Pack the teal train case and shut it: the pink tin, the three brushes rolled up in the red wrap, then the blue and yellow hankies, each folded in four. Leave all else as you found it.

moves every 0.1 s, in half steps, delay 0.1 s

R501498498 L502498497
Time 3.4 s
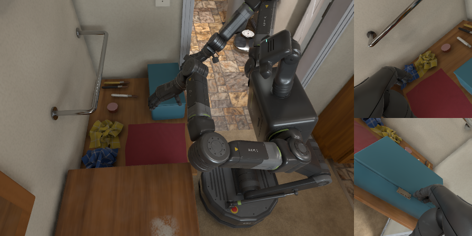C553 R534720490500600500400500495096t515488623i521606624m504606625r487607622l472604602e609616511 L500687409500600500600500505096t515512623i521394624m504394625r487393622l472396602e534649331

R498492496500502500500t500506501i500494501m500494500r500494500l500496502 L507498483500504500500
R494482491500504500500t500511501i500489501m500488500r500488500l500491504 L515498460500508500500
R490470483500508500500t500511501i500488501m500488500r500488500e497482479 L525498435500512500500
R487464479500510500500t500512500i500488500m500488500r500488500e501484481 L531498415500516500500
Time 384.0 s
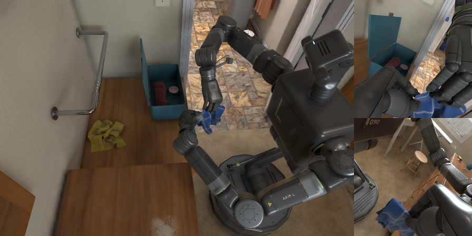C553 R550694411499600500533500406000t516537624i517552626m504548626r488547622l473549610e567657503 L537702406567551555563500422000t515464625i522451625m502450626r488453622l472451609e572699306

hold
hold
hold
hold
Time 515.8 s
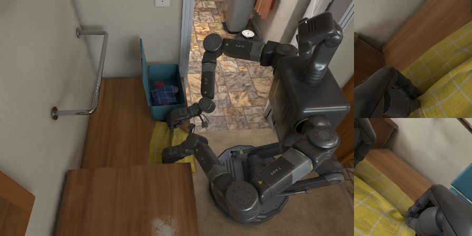C553 R507749421463593495408463488000t514537625i522548625m503549626r487547622l472549610e557677497 L506753376500600498600500496000t515464625i522449625m503451626r487453622l472451609e563680307

R498484499 L502484497503496499500
R500482500500502500500 L504476498503496499500
R499480502502502501500 L504472498503496499500
R499478502 L506470499502496501500
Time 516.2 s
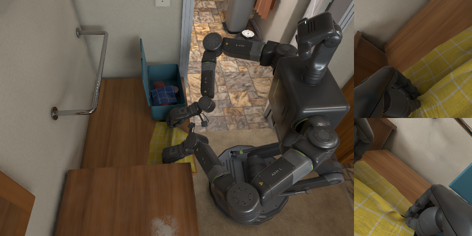C553 R506747421463593496408463490000t514537625i522548625m503549626r487547622l472549610e557676497 L506749375500600499600500499000t515463625i522449626m503451626r487453622l472451609e563679306

R502474501500502500500 L506470499500496500500
R503472502 L507468497500496500500
R506468502500502500500e498478503 L508462498500496500500
R508464503e498474503 L511458498500494500500
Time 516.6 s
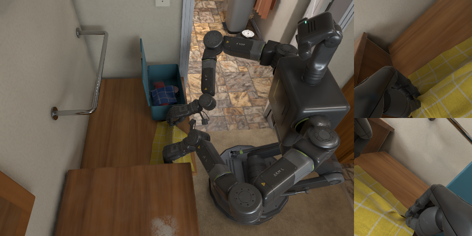C553 R506742421463593496408463491000t514537625i522548625m503549626r487547622l472549610e557674497 L507743375500600500600500502000t515463625i522449626m503451626r487453622l472451609e564677304

R509460501500502500500e499476504 L513456499
R511458502e503476507 L514456500500496500500
R513458502e503476507 L517456500
R513458502e503476507 L519456501500498500500
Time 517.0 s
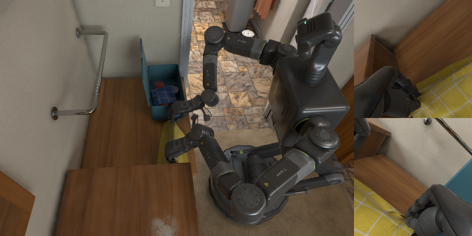C553 R508734422463593497407463492000t514538625i522548625m503549626r487547622l472549610e556669498 L510735374500600500600500505000t515463625i522449626m503451626r487453622l472451609e564673303

R521458502501502503500e503478507 L524458500
R529456503 L532456500
R541454504501500503500 L543452500499500502500
R550452505501500503500 L552450502499500504500e509474487
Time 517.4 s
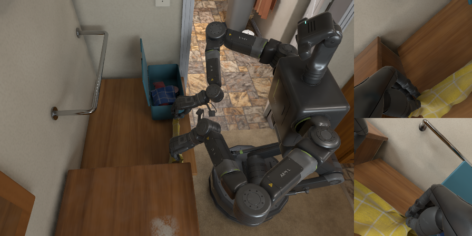C553 R513725422462592497408462492000t514538625i522548625m503549626r487547622l472549610e557664500 L515726374500600500600500505000t515463625i522449626m503451626r487453622l472451609e565669301

R555454504499500504500 L555454501499500504500e509474487
R554458503499500504500 L552458502499500504500e509478487
R545466504499500504500 L543466500499500504500
R534472504 L533472501
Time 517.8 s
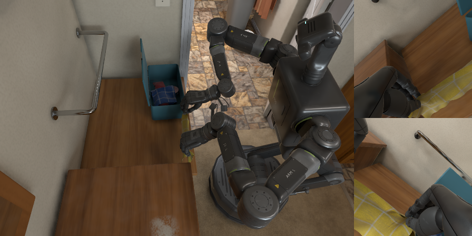C553 R523716422459591497409459492000t514538625i522548625m503549626r487547622l472549610e558660502 L526717375496600500600504505000t515463625i522449626m503451626r487453622l472451609e567664298

R519484504 L521484502
hold
hold
L501498498
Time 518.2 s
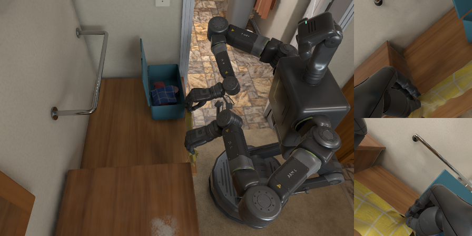C553 R526713423458591496410458493000t514538625i522548625m503549626r487547622l472549610e559659502 L529714375495600500600505506000t515463625i522449626m503451626r487453622l472451609e568663298

L501498498
R503498499
hold
hold
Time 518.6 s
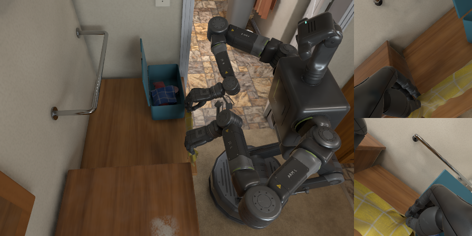C553 R527713423458591496410458493000t514538625i522548625m503549626r487547622l472549610e559659502 L529714375495600500600505506000t515463625i522449626m503451626r487453622l472451609e568663298

hold
hold
hold
hold
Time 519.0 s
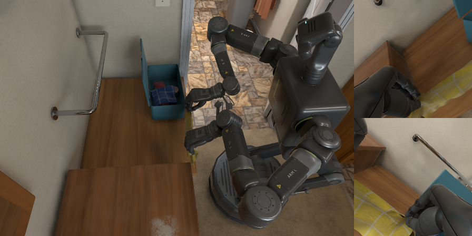C553 R526713423458591496409458493000t514538625i522548625m503549626r487547622l472549610e559659502 L529714375495600500600505506000t515463625i522449626m503451626r487453622l472451609e568663298

hold
hold
hold
hold
R488490499502500494500e502482501 L488488499500500493500
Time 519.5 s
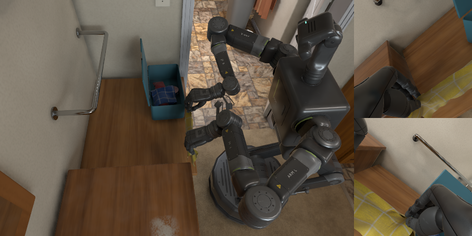C553 R526713423458591496409458492000t514538625i522548625m503549626r487547622l472549610e559659502 L529714375495600500600505506000t515463625i522449626m503451626r487453622l472451609e568663298

R474480499503500485500e505468506 L474478499500500486500
R463470497502500479500e508462506 L461468500501502481500
R461466497501500477500 L458464501502502479500
R463466497501500477500 L463466501502502479500
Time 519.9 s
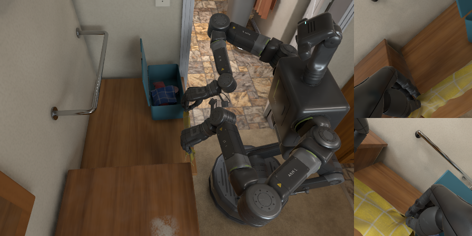C553 R522711422466594498406466492000t514538625i522548625m503549626r487547622l472549610e559654502 L525711375504600500600496505000t515463625i522449626m503451626r487453622l472451609e567661299

R472474498501500481500 L473474501501500484500
R485484497 L484484502501500491500
hold
R503496499500498500500 L502496501
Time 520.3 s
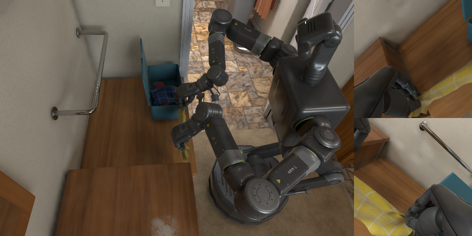C553 R516706422479598498403479492000t514538625i522548625m503549626r487547622l472549610e560650502 L519706375516599501599484505000t515463625i522449626m503451626r487453622l472451609e565658302

hold
hold
R500402500e515446503 L500402500e503452507
R500342500e528416505 L503342499e503422517
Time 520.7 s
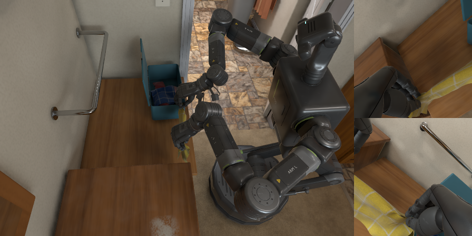C553 R517706422479598498403479491000t514538625i522548625m503549626r487547622l472549610e560649503 L519706375516599501599484505000t515463625i522449626m503451626r487453622l472451609e565658302

R504472501e503486499 L504474501499500502500e502488501
R506672502e468594490 L504672501e493582493
R500690500e466604489 L498690499e494590491
R498580499 L498582499
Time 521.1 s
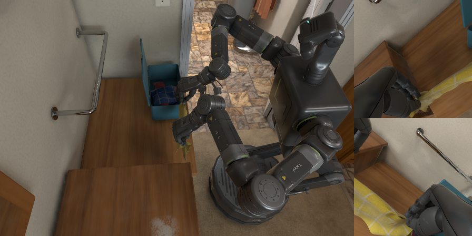C553 R517704422479598499403479491000t514538625i522548625m503549626r487547622l472549610e561648502 L519704375515599500599485505000t515463625i522449626m503451626r487453622l472451609e565657302

R504504501 L504506501
hold
L506500502
hold
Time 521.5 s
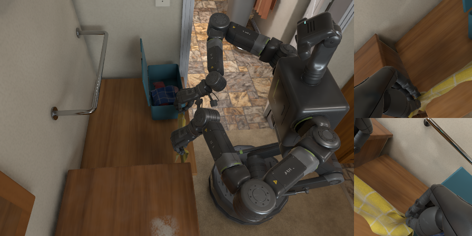C553 R517714421479598498403479491000t514538625i522548625m503549626r487547622l472549610e559654502 L519714375515599500599485505000t515463625i522449626m503451626r487453622l472451609e565661301

hold
hold
hold
hold
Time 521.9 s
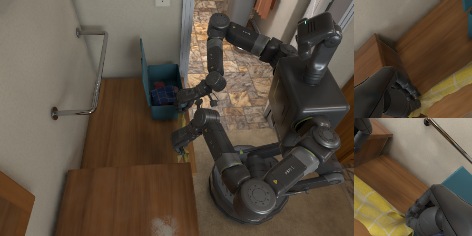C553 R517715422479598498403479491000t514538625i522548625m503549626r487547622l472549610e559654502 L518715375516599500599484505000t515463625i522449626m503451626r487453622l472451609e565661302

hold
hold
hold
hold
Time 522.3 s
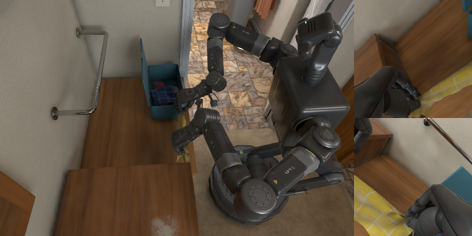C553 R517715421479598498403479491000t514538625i522548625m503549626r487547622l472549610e559654502 L519715375515599500599485505000t515463625i522449626m503451626r487453622l472451609e565661302

hold
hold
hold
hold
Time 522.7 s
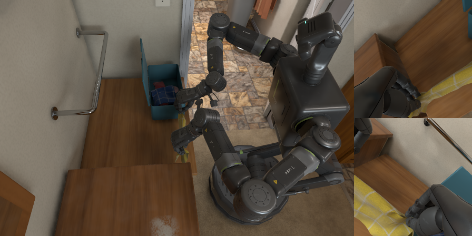C553 R517715422479598498403479491000t514538625i522548625m503549626r487547622l472549610e559654502 L519715375515599500599485505000t515463625i522449626m503451626r487453622l472451609e565661302

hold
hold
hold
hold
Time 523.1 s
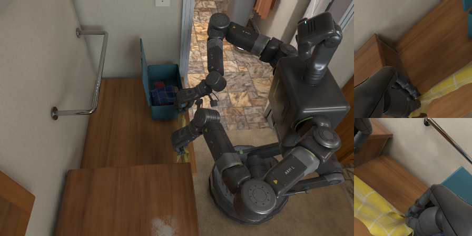C553 R517715422479598498403479491000t514538625i522548625m503549626r487547622l472549610e559654502 L519715375515599500599485505000t515463625i522449626m503451626r487453622l472451609e565661302

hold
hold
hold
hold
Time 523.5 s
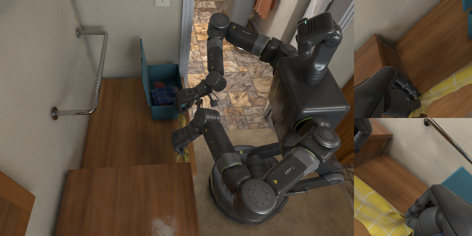C553 R517715422479598498403479491000t514538625i522548625m503549626r487547622l472549610e559654502 L519715375515599500599485505000t515463625i522449626m503451626r487453622l472451609e565661302

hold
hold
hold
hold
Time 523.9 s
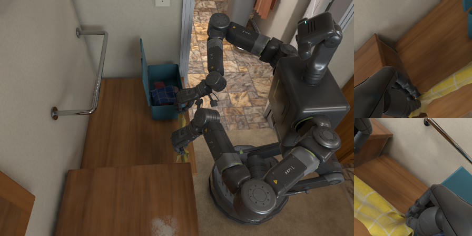C553 R517715422479598498403479491000t514538625i522548625m503549626r487547622l472549610e559654502 L519715375515599500599485505000t515463625i522449626m503451626r487453622l472451609e565661302

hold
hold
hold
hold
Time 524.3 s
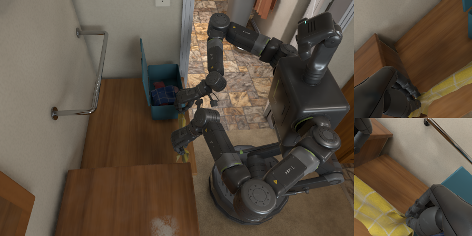C553 R517715422479598498403479491000t514538625i522548625m503549626r487547622l472549610e559654502 L519715375515599500599485505000t515463625i522449626m503451626r487453622l472451609e565661302

R427488497 L429488498
R380480496e488494475 L381480494
R468484500e499488494 L468484497
R606492504e511490520 L605492506e525490466
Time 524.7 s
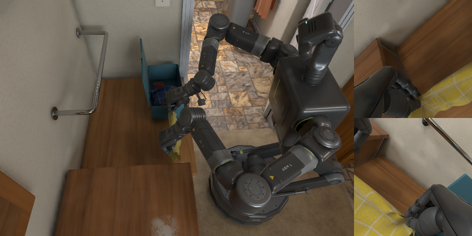C553 R502713421480598499403479491000t514538625i522549625m503549626r487547622l472549610e558654499 L504713374516599500599484505000t515463625i522449626m503451626r487453622l472451609e562661306

R667490507e513494523 L667492507e536490454
R567490505e505496506 L569492501
R436498498e494506491 L439498497
R358506495e487506479 L359504494
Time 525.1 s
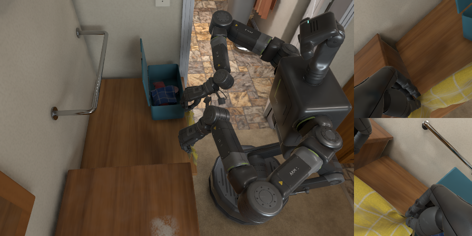C553 R521711422478597498403478491000t514538625i522548625m503549626r487547622l472549610e560652503 L523711375514599501599486505000t515463625i522449626m503451626r487453622l472451609e566660300

R370504496 L368504495
R490496500 L488496499
R622494506e511496522 L622492506e528496463
R674490507e513492523 L676490508e535494452
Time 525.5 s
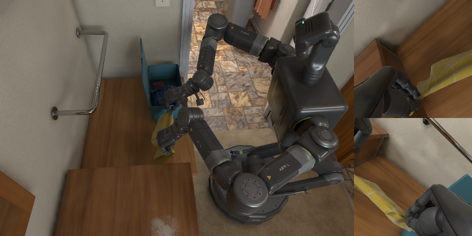C553 R507713421480598498402480491000t514538625i522549625m503549626r487547622l472549610e558653500 L509713374517599500598483505000t515463625i522449626m503451626r487453622l472451609e562661306

R582502505e503502507 L584504504e515502481
R467518499e495512494 L470518499e492510509
R435520499 L436518498
L470508499
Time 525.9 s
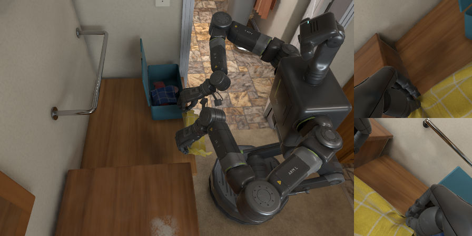C553 R518714422479598498403479491000t514538625i522548625m503549626r487547622l472549610e559653502 L520714375515599500599485505000t515463625i522449626m503451626r487453622l472451609e566661301

hold
hold
R504496501
hold
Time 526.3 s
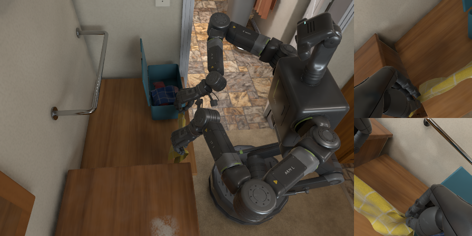C553 R517714422479598498403479491000t514538625i522548625m503549626r487547622l472549610e559654502 L519714375515599500599485505000t515463625i522449626m503451626r487453622l472451609e565661301

hold
hold
hold
hold
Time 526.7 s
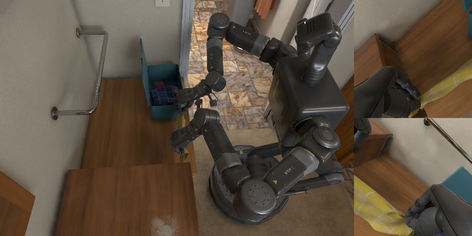C553 R516715422479598498403479491000t514538625i522548625m503549626r487547622l472549610e559654502 L518715375516599500599484505000t515463625i522449626m503451626r487453622l472451609e565661301

hold
L502496501
hold
hold
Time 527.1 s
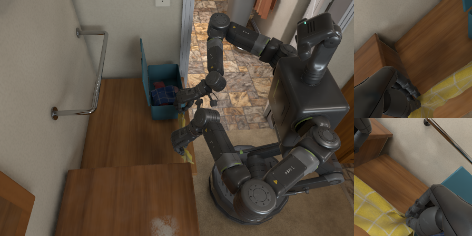C553 R516715422479598498403479491000t514538625i522548625m503549626r487547622l472549610e559654502 L519714375515599500599485505000t515463625i522449626m503451626r487453622l472451609e565661301

hold
hold
hold
L503498499
